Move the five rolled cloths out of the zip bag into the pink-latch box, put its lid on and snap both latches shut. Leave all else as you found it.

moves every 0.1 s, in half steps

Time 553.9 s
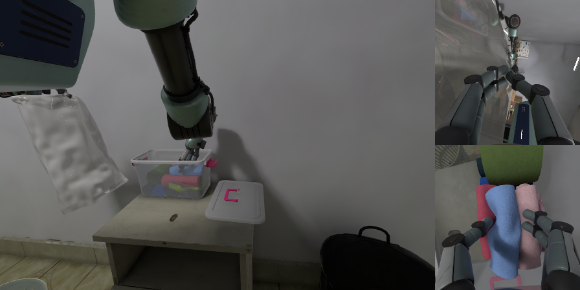C514 R463571456460591507531506595050t500466645i512533646m488533646e484513371 L382497421597525498525403499000t500505647i512494648m488494648e321516350

R510434498509498507500m500499500
R509418496510496509500m500499500
R510412492509492512500
R507414491507488512500
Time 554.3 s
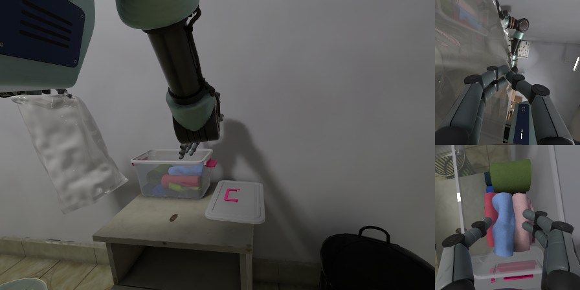C514 R465555455454588512529502596050t500466645i512533647m488533647e488515369 L382497421597525498525403499000t500505647i512494648m488494648e321516350

R505428492506486511500
R503446492505490509500
R500472494502494506500
hold
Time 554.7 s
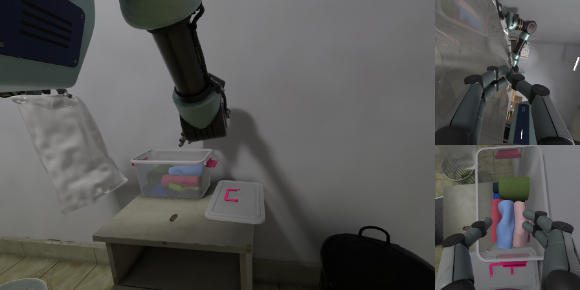C514 R465543454448585512522500598050t500466645i512533647m488533647e491514370 L382497421597525498525403499000t500505647i512494648m488494648e321516350

hold
hold
R471502502498500490500 L529508491500502496500
R438510506494500479500 L560518484499506492500
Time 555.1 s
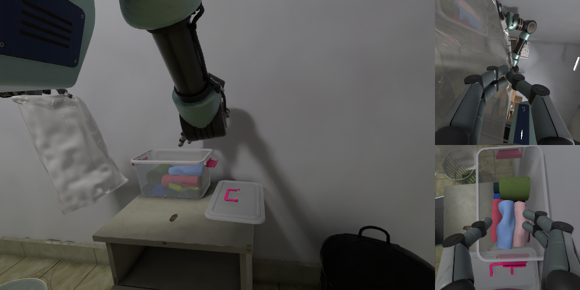C514 R464544454450586511522500598050t500466645i512533647m488533647e489513371 L384498420597525497525403499000t500505647i512494648m488494648e323517350

R409516509492500469500 L587526480498510488500
R399520510493500464500 L599530478498510488500
R401524510493500464500 L610534475499510485500
R415530506495500470500 L612536473499510485500
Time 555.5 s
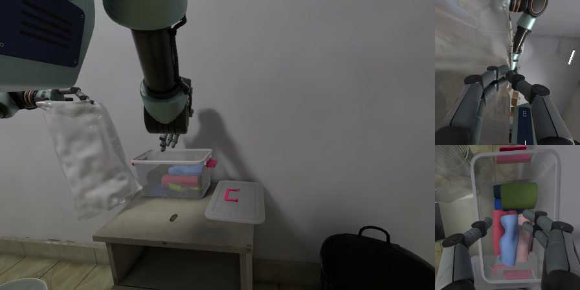C514 R445549456471595506522501598050t500466645i512533647m488533647e467509375 L403504416598515490515401499000t500505647i512494648m488494648e344526348

R445538502497500482500 L604542476499510485500
R468546499498500490500 L597556479500510487500
R482548496 L577578482500508487500
R486544492 L549596488498504490500
